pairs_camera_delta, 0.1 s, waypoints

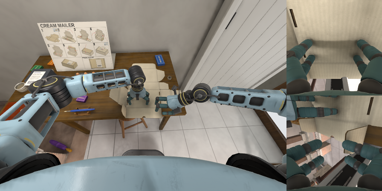R 78 72 557, -69 38 62, 72 37 58, 32, tips 19 -28 112, 19 21 108, -19 28 112, -19 -28 112. L -28 31 647, 0 53 85, 100 0 0, 86, tips 19 52 131, 19 -50 131, -19 -51 131, -19 51 131. Base. Head 0 58. Camera 581, 0 -53 -85

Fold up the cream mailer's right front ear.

R: position x=-27 y=+9 z=+16 rotation rx=-3.4 ry=-0.4 rz=+0.2 grip=+9 thumb thumb_x=+0 thumb_y=+0 thumb_z=+0 index index_x=+0 index_y=+12 index_z=+6 middle middle_x=+0 middle_y=+0 middle_z=+0 ring ring_x=+0 ring_y=+0 ring_z=+0 | L: position x=-1 y=+5 z=+8 rotation rx=+0.1 ry=+0.5 rz=-0.3 grip=-2 thumb thumb_x=+0 thumb_y=-1 thumb_z=+0 index index_x=+0 index_y=+0 index_z=+0 middle middle_x=+0 middle_y=+2 middle_z=+1 ring ring_x=+0 ring_y=+0 ring_z=+0 | base forward=+0 left=-1 turn_left=+0.0 | head pan=-0.9 tilt=-1.0
